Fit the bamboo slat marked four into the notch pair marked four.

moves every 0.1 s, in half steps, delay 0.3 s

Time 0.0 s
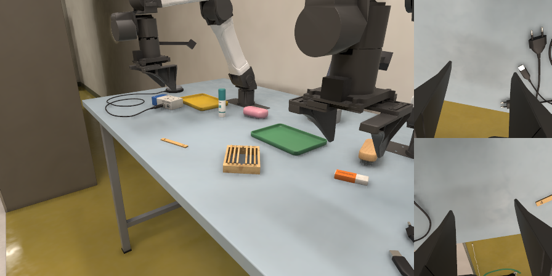C522 R469550472500600499559500420075 L558550352500600500559500420075

hold
R501502494500506500500
R501504486500514500495
R502508475500526500500
R505512462500534500495
R506512456500538500500
R504512455500540500495
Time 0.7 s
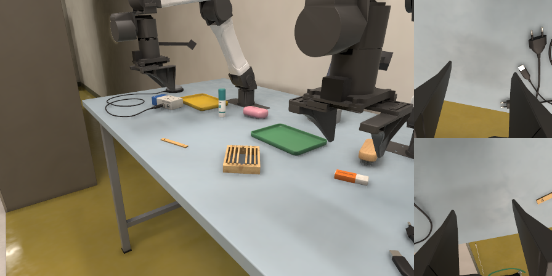C522 R469551470500600499555500416070 L558550352500600500559500420075

R502512455500542500500
R504512457502542500495
R504512457502542500500
R506512454500542500495
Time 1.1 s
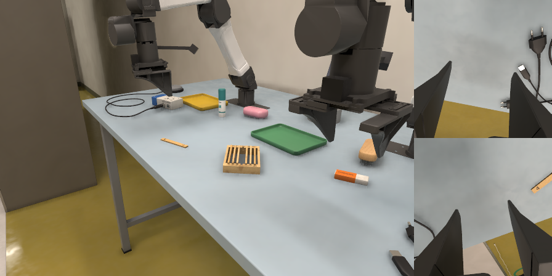C522 R470553461500600499529499404060 L558550352500600500559500420075

R506512456500542500500
R506512456500542500495
R504512457502540500500
R504510457502542500495
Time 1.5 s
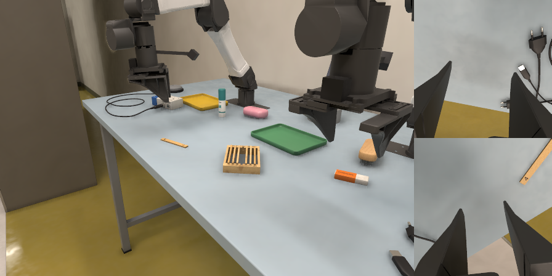C522 R471555454500600499506499400050 L558550352500600500559500420075

R505510458500542500500
R505510458500542500495
R505512458500542500500
R504512457500542500495
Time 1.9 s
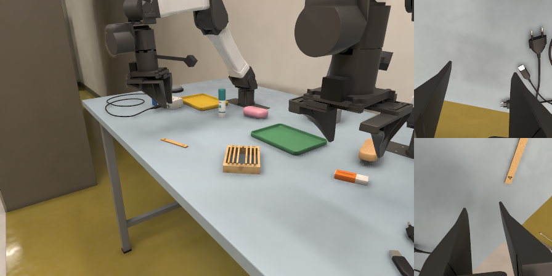C522 R472558445500600500476500403040 L558550352500600500559500419075

R506512456500540500500
R506514454502540500500
R505528462502534500500
R502546479500520500500
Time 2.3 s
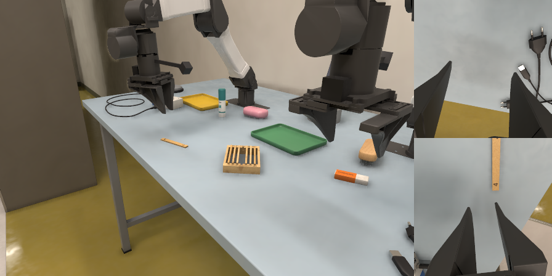C522 R473560437500600499451499413030 L558550352500600500559500420075

R501544494500508500500
hold
hold
hold
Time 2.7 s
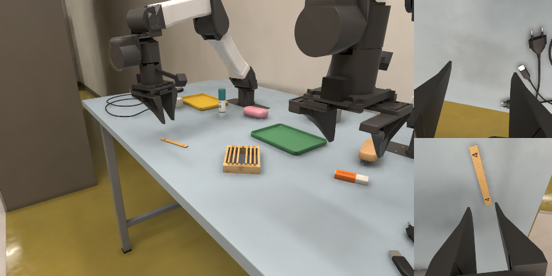C522 R474566432500600500438500421030 L558550352500600500559500420075

R498504500500500500497
R492520503500498500497
R485538507500494502500
R480550512500492502500
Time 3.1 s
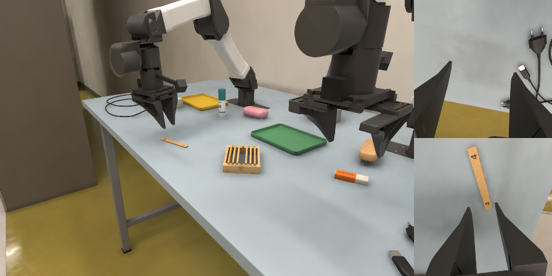C522 R474567432500600500438500422030 L558550352500600500559500420075

R480552512500492500500
R485542509500494500500
R493530505
R498516502
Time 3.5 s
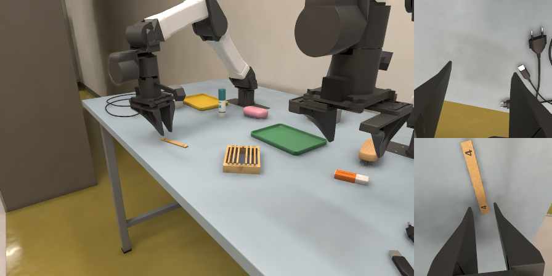C522 R471575434500600500441500419027 L558550352500600500559500420075

R500510500
R498506502500500500482
R498506502
hold
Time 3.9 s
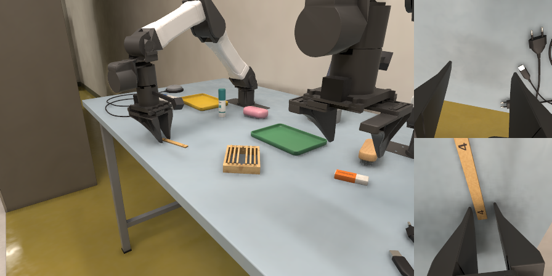C522 R470579434500600500442500418027 L558550352500600500559500420075

hold
hold
hold
R503506506
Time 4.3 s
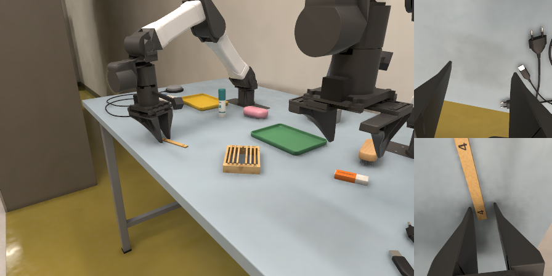C522 R470579434499600499442499419018 L558550352500600500559500420075

hold
R503506506504500499497
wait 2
R503488508 L494498509502500502500
R505470505502498500500 L486494521505500503494
R515454493494490499500 L479490532509500506500
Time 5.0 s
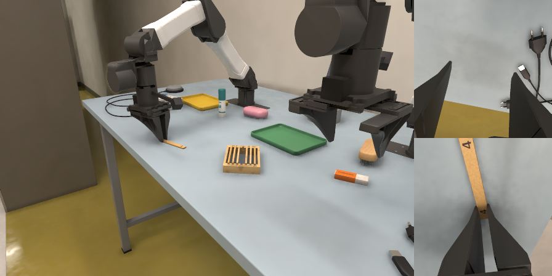C522 R470579433499600499442498419011 L558550352500600500559500420075

R525450479484480501500 L473488542512500508495
R535460469476474500500 L471488544512500510500
R541474466471470499500 L470488546512500510494
R541482466469470500500 L470490546512500508500
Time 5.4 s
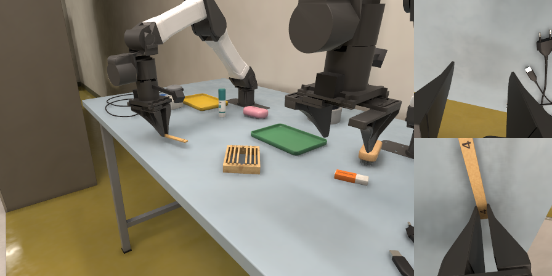C522 R471573433500600497445497417011 L555549356497600504559505419064

R541484466469468500500 L470490546514500508494
R541482466469470500500 L470488546514500508500
R541482466469470500500 L470488546512500510495
R543482466469470500500 L470490546512498510500
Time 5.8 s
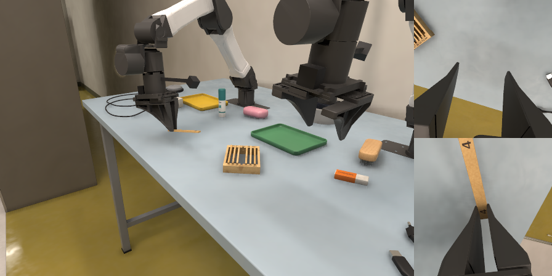C522 R480568426503597477464479409011 L548547366490599513558516420052

R544484465469468500500 L470490548512498508494
R546484465469468500500 L470488548514500508500
R546482465470468501500 L470486546514500510494
R545482467470468501500 L469488544512500510500
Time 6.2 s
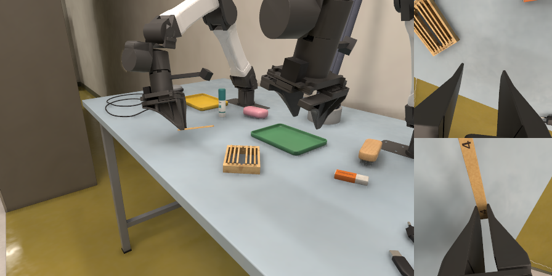C522 R487565420510591460482462409011 L543545374485597520558525422041

R545484467469468500500 L469488544512500510495
R545484467469470500500 L471488544512500508500
R544482465469470500500 L470488546512500508494
R546480465469470500500 L470490546512500510500
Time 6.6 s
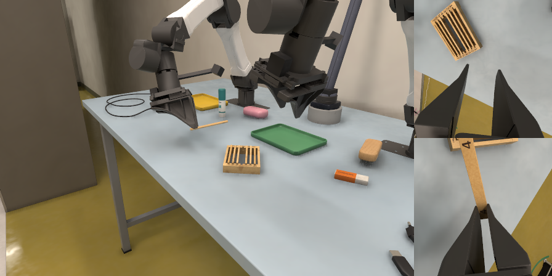C522 R495562414518583447497447415011 L538543382480594527556534424030

R547478467469468500500 L470490546514500510500
R547482469469468500500 L470496546512500508500
R546484471469468500500 L472502546512500508500
R545484469469468500500 L475518541
